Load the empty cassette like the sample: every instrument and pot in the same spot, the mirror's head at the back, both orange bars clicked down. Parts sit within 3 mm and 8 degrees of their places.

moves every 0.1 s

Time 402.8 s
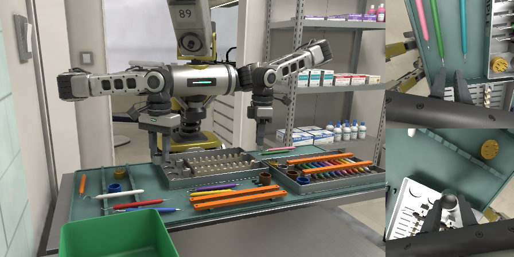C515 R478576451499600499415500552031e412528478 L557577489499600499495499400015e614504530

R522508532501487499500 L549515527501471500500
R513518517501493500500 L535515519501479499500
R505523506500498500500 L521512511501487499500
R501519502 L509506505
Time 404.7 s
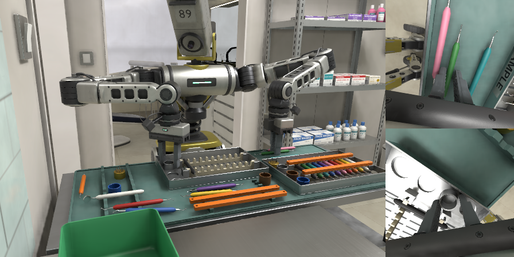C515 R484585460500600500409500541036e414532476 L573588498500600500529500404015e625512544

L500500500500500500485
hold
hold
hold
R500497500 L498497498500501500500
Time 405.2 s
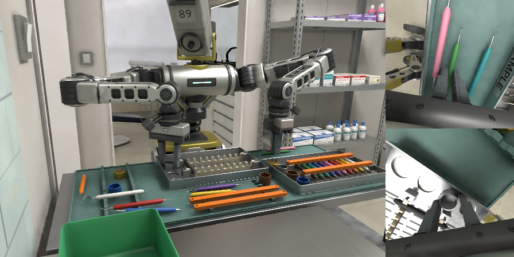C515 R484585460500600500409500541036e414532476 L573588498500600500529500404009e625512544

R500492500 L493490496499504501500e497493498
R497483500 L482480490498511503500e493489493
R493473500 L467470482497521507500e488488484
R482467500 L455468475495529509500e483490476
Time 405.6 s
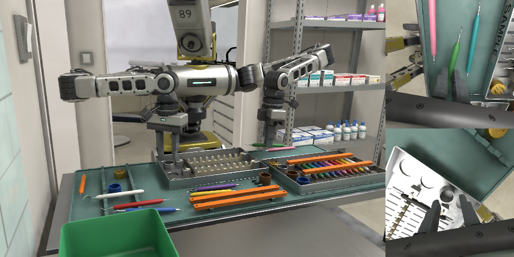C515 R482576460500600500409500541036e413529477 L563578492492600497506498400009e622508540

R468466500 L448476471493533509500e480496469
R464471501 L445486470491534509500e478502466
R472479501 L444494469490534510500e477507466
R484488501 L445498469488534509500e475512466
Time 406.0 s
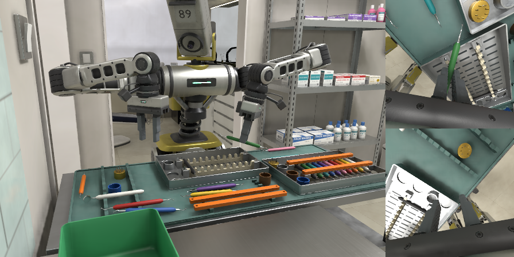C515 R469565461500600500409500541036e403525485 L539573479476597492457483411009e612508525

R493496500 L445499468486534509500e473515467
R498499500 L445500468485534508500e472517469
L445502468484533507500e470518471
L449508471483530507500
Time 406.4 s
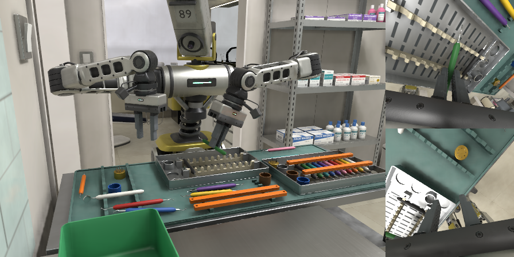C515 R468564461500600500409500541036e402525486 L514573465460591488424460449009e599515512

L457517475484525506500
L470523482488518504500
L484523490493509502500
L495519496497503501500
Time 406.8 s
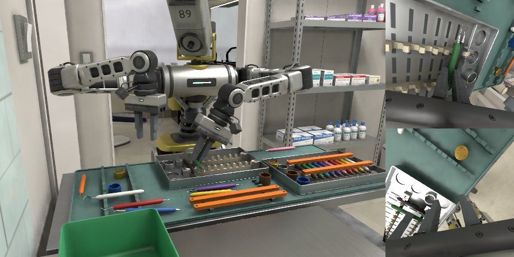C515 R468564461500600500409500541036e402525486 L503582459452587485418450473009e590525505

L500513499
L501507499
L501503500
hold
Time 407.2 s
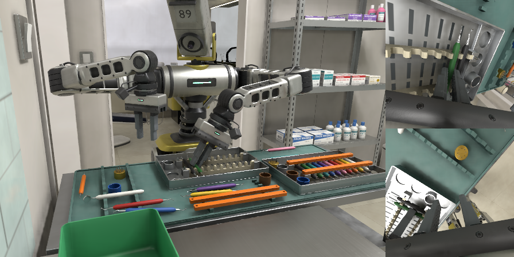C515 R468564461500600500409500541036e402525486 L503584459452586485418449474009e590527505

hold
hold
R493500500500506500500 L500500500500500499511
R483500500500513500500 L500499500
R468500501500523500500 L501495500502500494500
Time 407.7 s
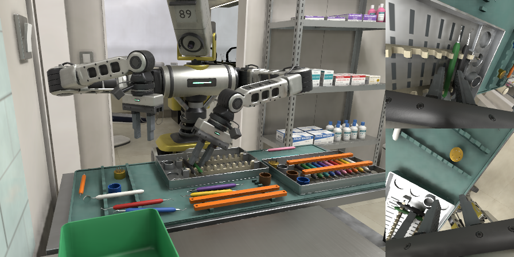C515 R465564461500600500413500550036e400526488 L503584459453587485417450474020e590526505

R456500502500532500500 L503489501505500486500
R448502502500537500500 L505480502508500476500
R445506502500539500500 L507473502510500470500
R446512503500539500500 L506475502509500474500
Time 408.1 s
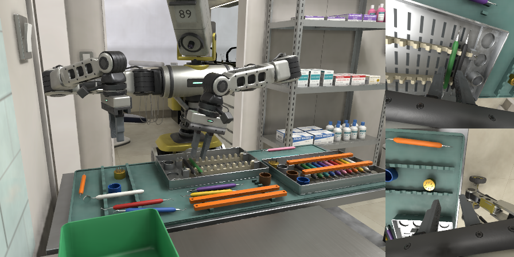C515 R443565462500600500451500587036e387529504 L505576459483598494406482470020e575515502

R451517503500535500500 L504483503506500482500
R465515502500526501500 L503492502503500490500
R478510500500516501500 L502497500
R490504500500508500500 L501500499
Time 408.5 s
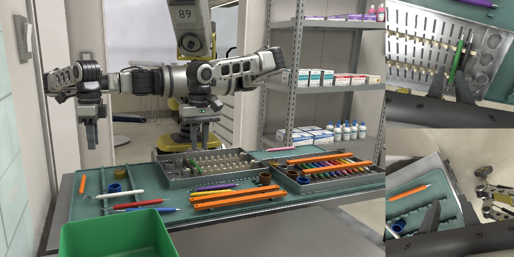C515 R427571463500600500489500599036e382532517 L506571460500600500405500470020e565511501

R497501500
hold
hold
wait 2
B500500501
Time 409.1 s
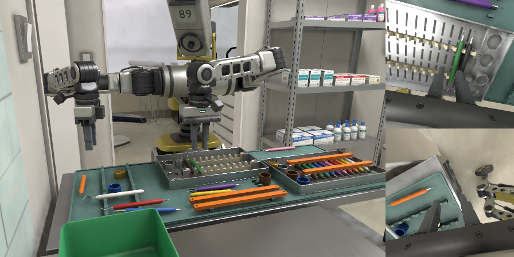C515 R426571463500600500492500600036e382532518 L506571460500600500405500470020e565511501

B500500511
B500500528
L501500500 B500500545
R502500499 L502500500 B500500554
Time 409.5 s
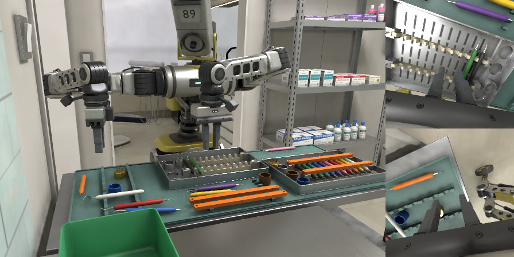C515 R437571456500600500482500598036e386532509 L517572461500600500408500460020e570511506

B500500556
B500500549
B500500535
B500500516
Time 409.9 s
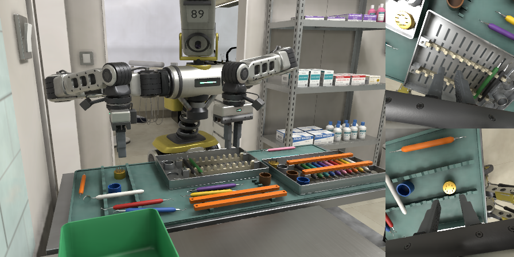C515 R453571448500600500469500595036e396532492 L531571464500600500414500449020e579511517

R498500501 L498500500
hold
hold
hold
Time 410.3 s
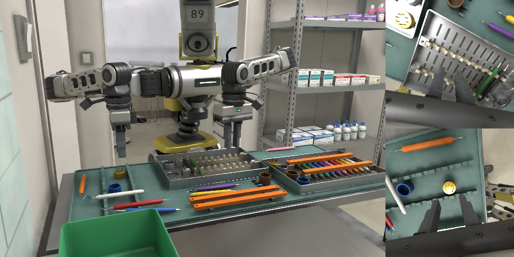C515 R452571449500600500469500595036e396532492 L531571464500600500414500449020e579511517

R500508500 L509500504500493500500
R499517500 L521500510500483500500
R499519501 L538501517500471500500
R499516501 L551503524500461500500
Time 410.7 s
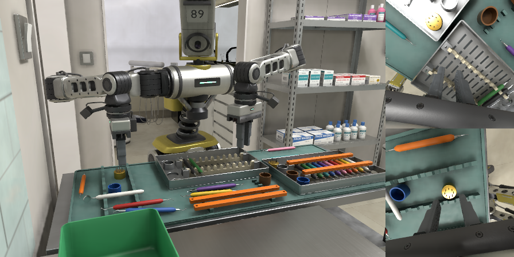C515 R451577449500600500469500595036e395532493 L540572468500600500429500429020e588509521

R499509500 L557509527500455500500
L558517528500453500500e543495535
L558522528500453501500e539499536
L554522526500456501500e534502535
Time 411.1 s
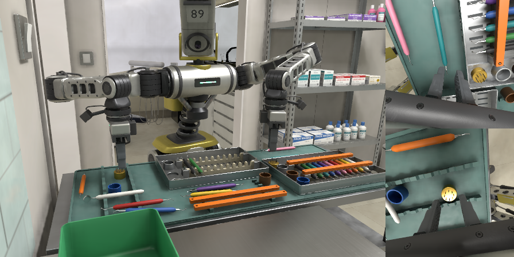C515 R451580449500600500469500595036e395532494 L568579481499600499499499400020e607507537

L541517520501467500500
L526510513501478500500
L512504506500489500500
L504501501
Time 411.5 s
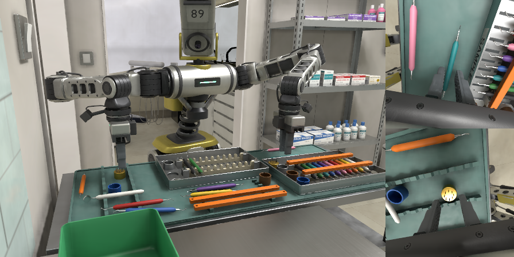C515 R451579449500600500469500595036e395532494 L578583486499600499527500404020e615508545

hold
L500500500
R500502500
R500509500
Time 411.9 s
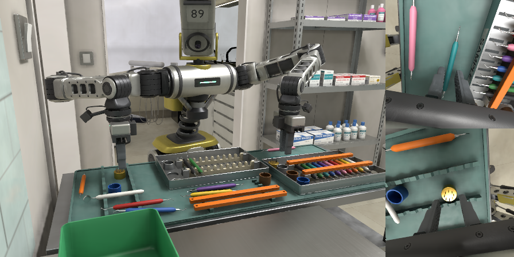C515 R451580449500600500469500595036e395532494 L578583486499600500527500404020e615508545

R500516500
R500516500500501500500
R500512500
R500506500
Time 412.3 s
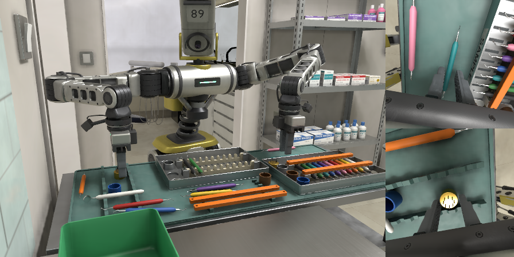C515 R451586449500600500470500595036e395532494 L578583486499600500527500404020e615508545

R500502500
hold
hold
R500500500500500501464
hold
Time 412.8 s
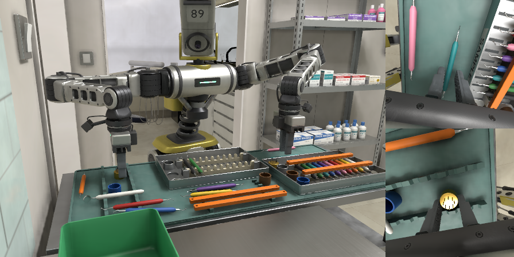C515 R451587449499600500470500595030e395532494 L578583486499600500527500404020e615508545

hold
hold
R501494500
R501484500
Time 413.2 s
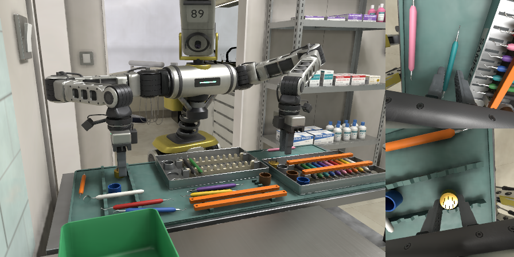C515 R451585449499600500470500595029e395532494 L578583486499600500527500404020e615508545

R505478503500504500500
R513477509500511500500
R524482516500519500500
R535492523500527500500
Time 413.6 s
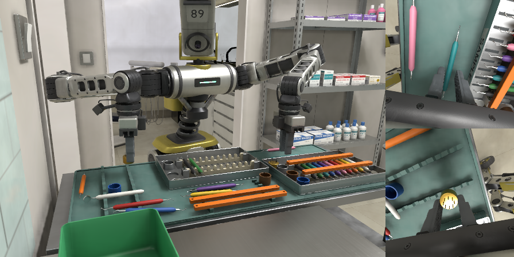C515 R459576454499600500491500600029e397531491 L578583486499600500527500404020e615508545

R541499528500532500500
R544500530500535499500
R540501527500533499500
R533503522500527500500
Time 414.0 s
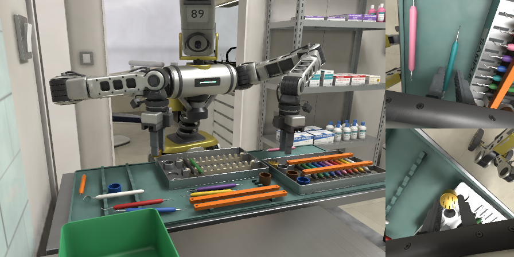C515 R477577466499600500538501592029e406531479 L578583486499600500527500404020e615508545

R523509515501519500500e517498484
R512519508501510499500
R504522503500504499500
R500517501
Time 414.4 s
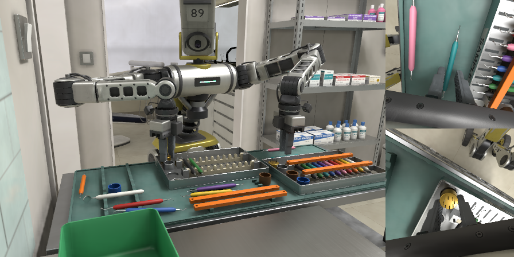C515 R482584469500600500550500586029e410532474 L578583486499600500527500404020e615508545

R499509500
R500504500
hold
hold
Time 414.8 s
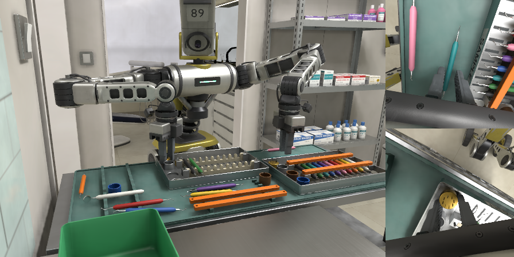C515 R482585469499600500550500586030e410532475 L578583486499600500527500404020e615508545

R501502499500500500510 L500506499
R501502499500500500507 L500512499501499500500
L500513500
L499509500
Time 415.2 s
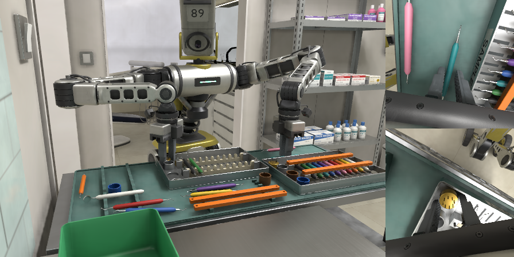C515 R482586469499600500550500586037e410533474 L578588486499600501528501404020e615510544

hold
hold
hold
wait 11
L500500500500499499480
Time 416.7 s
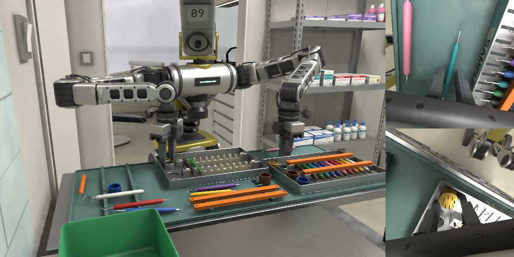C515 R482586469499600500550500586037e410533474 L578588486499600500528501404020e615510543

hold
L500500500500500500500
hold
R500498500 L498498499499502501500
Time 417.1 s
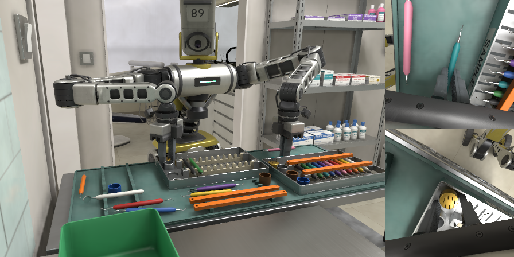C515 R482586469499600500550500586037e410533474 L578588486500600500528500404009e615510543

R500494500 L493492497499505502500
R500489500 L481482493498512503500
R499483499 L462471486496523507500
R496482495500503500500 L447468480494533510500
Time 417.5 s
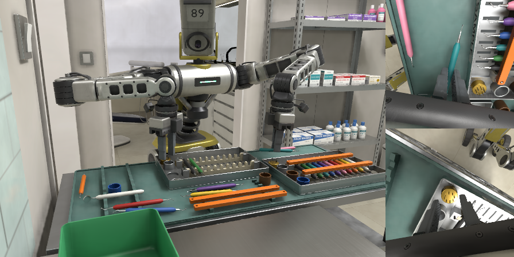C515 R482580469500600500551500586037e410531474 L566579481491600497502497400009e613509541

R489487484500508500500 L439476477492538511500e481503477
R481493470500514500500 L435486476489540511500
R473497457500519500500 L434493476486541510500
R467499449500523500500 L435498476484540509500
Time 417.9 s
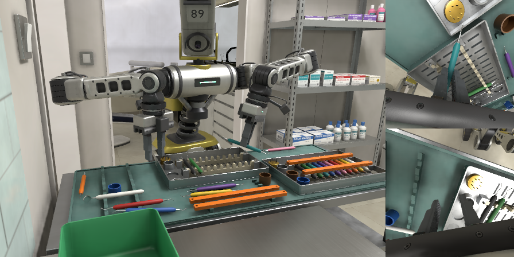C515 R472577454500600500570500572037e406531478 L538573471472596491447477419009e603513530

R465500447500525500500 L436500475482539509500
R465501447499525500500 L438504476482537509500
R466503448499524501500 L445513479482532507500e472524479
R471505453499521501500e506499495 L457521484485524505500
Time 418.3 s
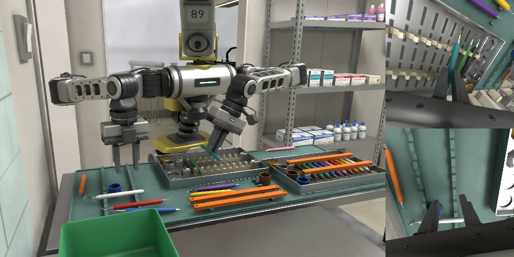C515 R457578431500600501591500542037e404532480 L512577462455588486419453464009e591523519

R479507466499515500500e505498495 L476523491491514503500
R488506480499510500500e503499497 L491519496495506501500
R495504491 L499514499
L501508500500500500500
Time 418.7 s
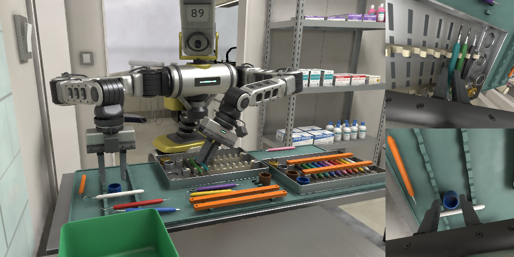C515 R452580424500600500595500530037e406532479 L507584461452587485417450474009e587529517

L501504500
hold
hold
R500506500 L500500500500500500510
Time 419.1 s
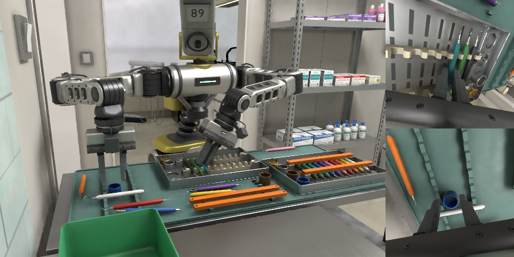C515 R452580424500600500595500530037e406532479 L508584460452587485418450474010e587530517

R500512500
R500512500
R501509500
R501505500
